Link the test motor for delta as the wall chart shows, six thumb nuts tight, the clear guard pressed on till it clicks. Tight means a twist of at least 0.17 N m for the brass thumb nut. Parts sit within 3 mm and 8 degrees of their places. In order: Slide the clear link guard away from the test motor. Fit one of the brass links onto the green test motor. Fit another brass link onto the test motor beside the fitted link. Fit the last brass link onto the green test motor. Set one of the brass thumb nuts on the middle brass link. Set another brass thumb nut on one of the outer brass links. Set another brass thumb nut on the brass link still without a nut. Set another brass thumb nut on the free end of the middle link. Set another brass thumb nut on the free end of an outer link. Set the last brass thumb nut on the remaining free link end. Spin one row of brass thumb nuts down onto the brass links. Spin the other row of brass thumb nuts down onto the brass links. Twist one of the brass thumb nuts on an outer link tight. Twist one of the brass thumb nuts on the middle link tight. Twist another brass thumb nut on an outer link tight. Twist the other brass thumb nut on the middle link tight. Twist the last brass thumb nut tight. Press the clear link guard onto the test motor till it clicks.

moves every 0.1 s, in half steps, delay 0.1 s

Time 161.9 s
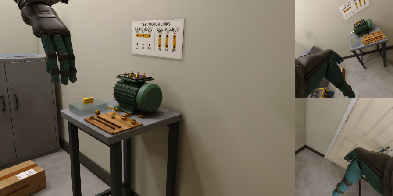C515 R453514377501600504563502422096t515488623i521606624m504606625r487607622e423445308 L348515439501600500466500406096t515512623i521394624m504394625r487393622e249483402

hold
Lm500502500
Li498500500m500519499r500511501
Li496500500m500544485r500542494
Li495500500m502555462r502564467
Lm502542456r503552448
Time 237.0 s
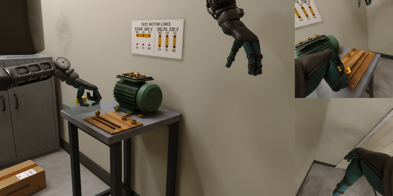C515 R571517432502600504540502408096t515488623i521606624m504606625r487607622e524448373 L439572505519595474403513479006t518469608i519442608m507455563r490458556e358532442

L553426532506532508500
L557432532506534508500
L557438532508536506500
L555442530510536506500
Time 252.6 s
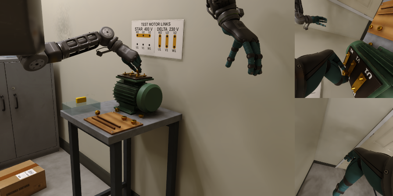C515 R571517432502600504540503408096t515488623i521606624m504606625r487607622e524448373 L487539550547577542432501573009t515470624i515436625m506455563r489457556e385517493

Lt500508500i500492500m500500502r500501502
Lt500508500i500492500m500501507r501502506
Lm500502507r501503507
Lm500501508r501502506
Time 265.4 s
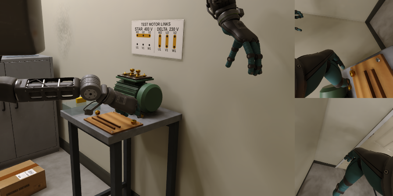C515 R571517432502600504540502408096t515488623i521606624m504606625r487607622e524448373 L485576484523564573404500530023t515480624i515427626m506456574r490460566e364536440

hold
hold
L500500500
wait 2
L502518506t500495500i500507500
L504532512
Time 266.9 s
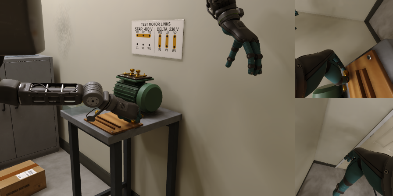C515 R571517432502600504540503408096t515488623i521606624m504606625r487607622e524448373 L486582487523564573404500530009t515472625i515439625m506456574r490460566e366537441

L498494500m500500497r500500497
L498488498m500500497r500500497
L500478496m500500497
L500470494m500500497r500500497
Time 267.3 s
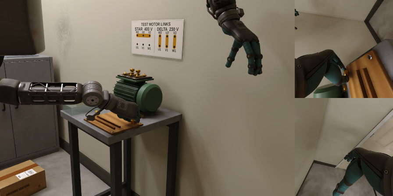C515 R571517432502600504540503408096t515488623i521606624m504606625r487607622e524448373 L486581487523564573404500530008t515470624i516440625m506456570r490460562e365537441

L498464494
L498462492m500500497r500499497
L498474494e498500494
L500490498t502484495m500500497r500499498
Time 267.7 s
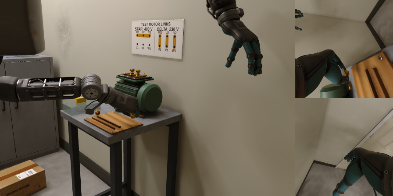C515 R571517432502600504540503408096t515488623i521606624m504606625r487607622e524448373 L485574485523564573404500530008t515470624i516440625m506456567r490460559e364536442

hold
Lm500499497r500499499
hold
hold
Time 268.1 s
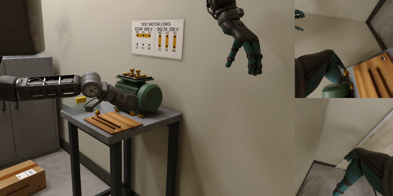C515 R571517432502600504540503408096t515488623i521606624m504606625r487607622e524448373 L485573485523564573404500530008t515470624i516440625m506455563r490458557e364536441

L500484502r500499499
L502464510
L505442526
L508430542
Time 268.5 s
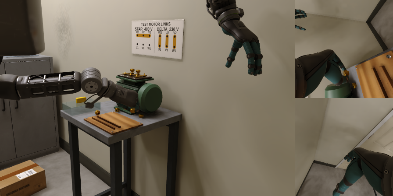C515 R571517432502600504540502408096t515488623i521606624m504606625r487607622e524448373 L485568486523564573404500530008t515470624i516440625m506455563r490457556e364536443

L510422554
L512420562
L515422567
L515426573500500498500
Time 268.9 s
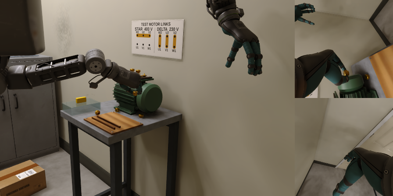C515 R571517432502600504540503408096t515488623i521606624m504606625r487607622e524448373 L488551498523564573405500530008t515470624i516440625m506455563r490457556e366534457

L515430577
L515436581
L515442585
L517450589502498498500e528474555
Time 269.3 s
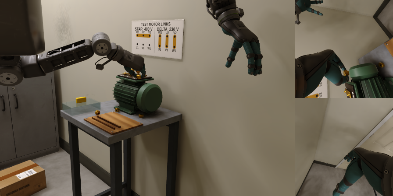C515 R571517432502600504540503408096t515488623i521606624m504606625r487607622e524448373 L491537515524564573405501530008t515470624i516440625m506455563r490457556e371529473

L518464593e528474549
L519480591500500498500e526474545
L517498581e521478535
L512516564e515488519
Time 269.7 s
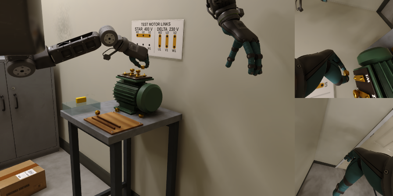C515 R571517432502600504540502408096t515488623i521606624m504606625r487607622e524448373 L495531534524564573405502530008t515470624i516440625m506455563r490457556e377523485

L507528536
L503528514
L500516502t503484495
hold
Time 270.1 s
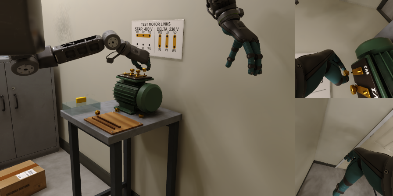C515 R571517432502600504540502408096t515488623i521606624m504606625r487607622e524448373 L496536541524564573405502530008t515470624i516440625m506455563r490457556e379521487

L500500500
hold
hold
L500506500
L500510500
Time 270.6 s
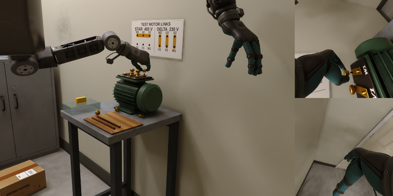C515 R571517432502600504540502408096t515488623i521606624m504606625r487607622e524448373 L496536541524564573405502530008t517470624i516440625m506455563r490457556e379522487

L500510500
L500510500
L500508500
L500506500
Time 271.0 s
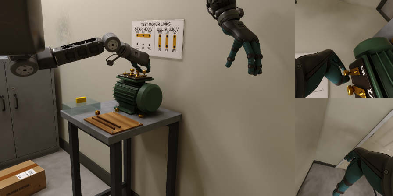C515 R571517432502600504540502408096t515488623i521606624m504606625r487607622e524448373 L496538541524564573405502530008t517470624i516440625m506455563r490457556e379522486

L500504500
hold
hold
L500504500
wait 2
Lt501488497i501511497
Lt500496499i500504499
Lt500501500i500499500
Lt500503500i500497500
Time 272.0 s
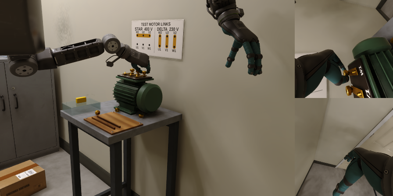C515 R571517432502600504540503408096t515488623i521606624m504606625r487607622e524448373 L496539541524564573405502530009t515471624i516439625m506455563r490457556e379522486

Lt501505500i501495500
Lt501509500i500489500m500501505r500502504
Lt500506500m500501504r500501505
Li499494500m500500506r500501505
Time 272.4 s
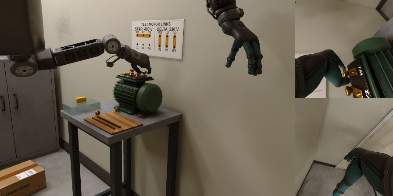C515 R571517432502600504540502408096t515488623i521606624m504606625r487607622e524448373 L496540541524564573405502530020t516478624i516431625m506456565r490458558e379522486

Lm500500506r500501506
Lm500500506r500501505
Lm500501505r500501504
Lm500500502
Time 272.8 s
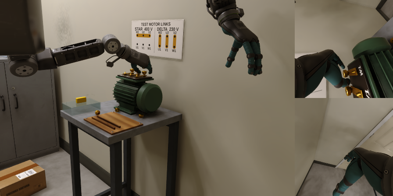C515 R571517432502600504540503408096t515488623i521606624m504606625r487607622e524448373 L496539541524564573405502530023t516479624i515427625m506456572r490460565e379522486

L500496498m500500501
L498488494m500500501
L494478488
L479470477498504500500
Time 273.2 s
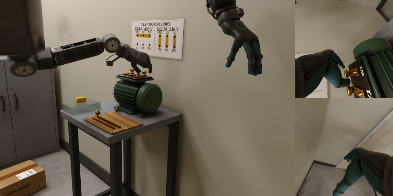C515 R571517432502600504540502408096t515488623i521606624m504606625r487607622e524448373 L496538540524564573405502530023t516479624i515427625m506456574r490460566e379522486

L461468465498506500500
L436482458496510502500e429478483
L418504455494516504500e413472469
L412528459492520504500e406466460
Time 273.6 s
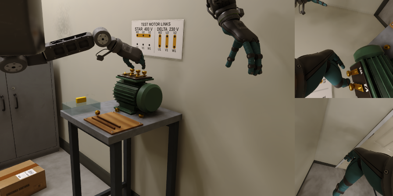C515 R571517432502600504540503408096t515488623i521606624m504606625r487607622e524448373 L486533532528565570406502535023t516479624i515427625m506457574r490460566e369519484

R500500500 L417546469492522504500
L425564481492522504500
L434574489492522506500
L444584496494522506500
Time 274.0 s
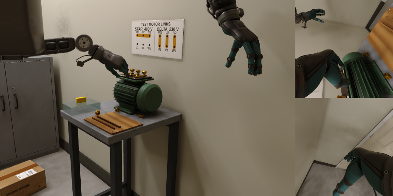C515 R571517432502600504540503408096t515488623i521606624m504606625r487607622e524448373 L469544526536570561413501550023t516479624i515427625m506457574r490460566e351511476

L454590504494522506500e486486495
L468596509494522506500e508508502
L482594513494520506500
L495582514496516504500
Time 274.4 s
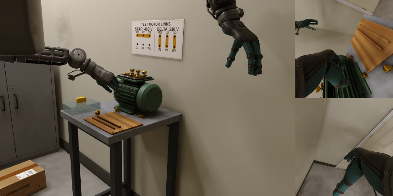C515 R571517432502600504540503408096t515488623i521606624m504606625r487607622e524448373 L460564526542574552422500563023t516479624i515427625m506457574r490460566e347507475

L503566514496512504500
L504548510
L504530508500504502500
L502516504
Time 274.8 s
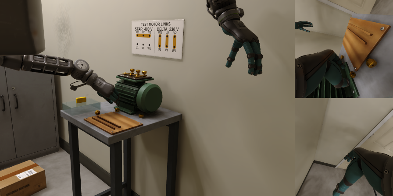C515 R571517432502600504540502408096t515488623i521606624m504606625r487607622e524448373 L461576529544576547427500568023t516479624i515427625m506457574r490460566e353512477

hold
L500502500
hold
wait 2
L506518506t500496500i500504500
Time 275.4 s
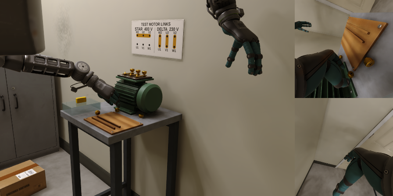C515 R571517432502600504540502408096t515488623i521606624m504606625r487607622e524448373 L461578529544576547428500569023t516479624i515427625m506457574r490460566e354514477

L510534510
L510532508t499496500i499504500
L506522506t499497500i499504500
Lt500497500i500504500
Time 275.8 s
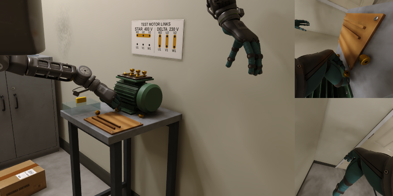C515 R571517432502600504540502408096t515488623i521606624m504606625r487607622e524448373 L463583531544576547427500569017t515475624i515431625m506457574r490460566e358517477

Lt500497500i500505500
L500500500t500497500i500505500
Lt500496500i500505500
Li501505500
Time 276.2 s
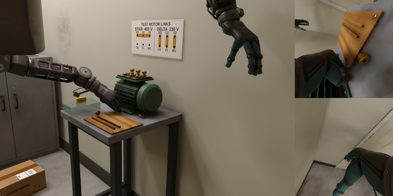C515 R571517432502600504540502408096t515488623i521606624m504606625r487607622e524448373 L463584531544576547427500569011t515472624i515436625m506457574r490460566e359517477

Lt500501500i501505500
L500494500t500495499i501506498m500500499
L498488498t501488497i501511496m500500497r500500497
L498478498t502481494i502515494e488482508
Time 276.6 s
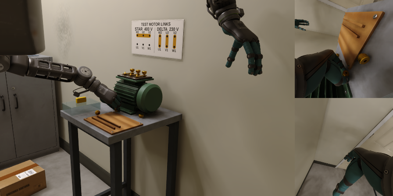C515 R571517432502600504540502408096t515488623i521606624m504606625r487607622e524448373 L463583531544576547427500569009t515472624i516440625m506456574r490460566e358517477

L498470496m500500497r500500497
L496462496t502482495i503515495m500500497r500500497
L496462494i503516494m500500497
L498476496m500500497r500500497
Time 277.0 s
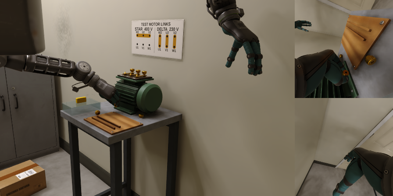C515 R571517432502600504540503408096t515488623i521606624m504606625r487607622e524448373 L462577530544576547427500569007t515470624i516439625m506456570r490460561e355513478

hold
L500498500m500500497r500499497
hold
hold
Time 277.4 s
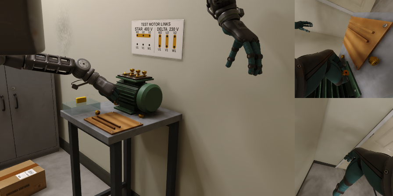C515 R571517432502600504540503408096t515488623i521606624m504606625r487607622e524448373 L462575530544576547428500569007t515470624i516440625m506456567r490459558e354512478

Lm500500497r500499498
hold
hold
L498484500496492504500m500499499r500499500
L496468498492484506500
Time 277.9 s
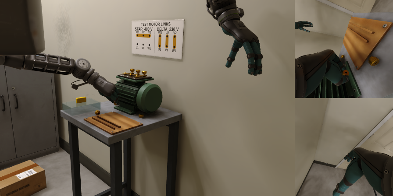C515 R571517432502600504540502408096t515488623i521606624m504606625r487607622e524448373 L462575530544577547427500568007t515470624i516440625m506456563r490458556e354512478

L496454496486472513500
L498446494479460515500
L502438494471448517500e498488508
L502436496465442515500e508512500
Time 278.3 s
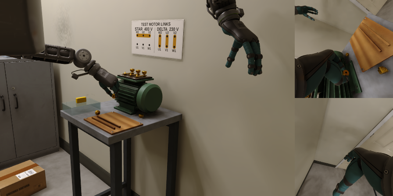C515 R571517432502600504540503408096t515488623i521606624m504606625r487607622e524448373 L460565529525586545413499550008t515470624i516440625m506455563r490457556e351503483

L502438500462438513500e514510507
L500442504462438509500
L500444506460438506500
L502448506460440500500
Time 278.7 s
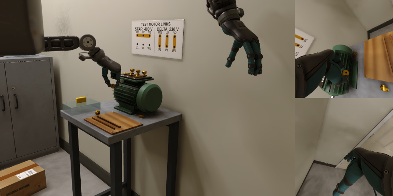C515 R571517432502600504540503408096t515488623i521606624m504606625r487607622e524448373 L460552528501597526400499507008t515470624i516440625m506455563r490457556e353505484

L502450508460440496500
L502452508460438492500
L504452512461438487500
L506454512465440485500
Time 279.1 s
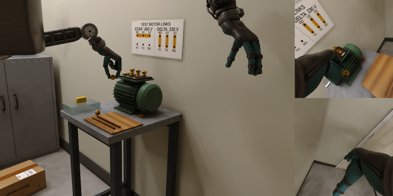C515 R571517432502600504540503408096t515488623i521606624m504606625r487607622e524448373 L460542529500600496407499463008t515470624i516440625m506455563r490457556e357507485

L511456516467440481500
L513458516469440477500
L517462519471440473500e513528485
L523468523475440469500
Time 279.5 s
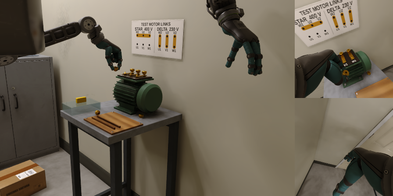C515 R571517432502600504540503408096t515488623i521606624m504606625r487607622e524448373 L463532532522595477431498427008t515470624i516440625m506455563r490457556e360512484

L529478527479440467500t503483495
L535490529483440465500
L539506529487442464500
L539518527489446466500
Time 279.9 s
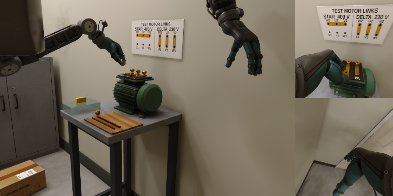C515 R571517432502600504540502408096t515488623i521606624m504606625r487607622e524448373 L471528538554582480469498405008t516470624i516440625m506455563r490457556e365521479

L533528521493454470500
L525534515497462476500
L514534507499476484500
L506528504500488492500
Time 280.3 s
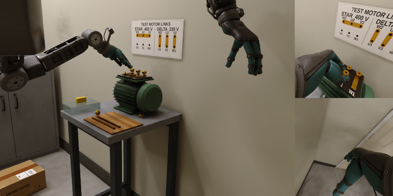C515 R571517432502600504540502408096t515488623i521606624m504606625r487607622e524448373 L478534542573569497499496400008t516470624i516440625m506455563r490457556e374533469

L500516502
L500506502502498500500
hold
hold
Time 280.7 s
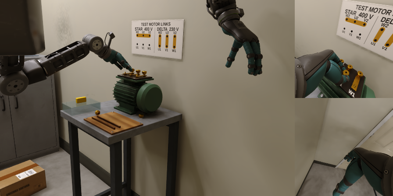C515 R571517432502600504540502408096t515488623i521606624m504606625r487607622e524448373 L478536543574567500503497400008t516470624i516440625m506455563r490457556e376535465

hold
L498504500
L496508502
L496512502
L498510500
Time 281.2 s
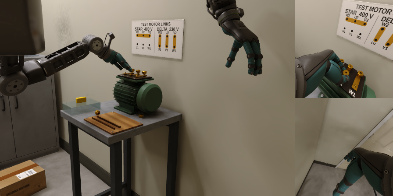C515 R571517432502600504540502408096t515488623i521606624m504606625r487607622e524448373 L478537543574567500503497400008t516470624i516440625m506455563r490457556e376536464

L500508500
L500506500
L500504500
L500502500
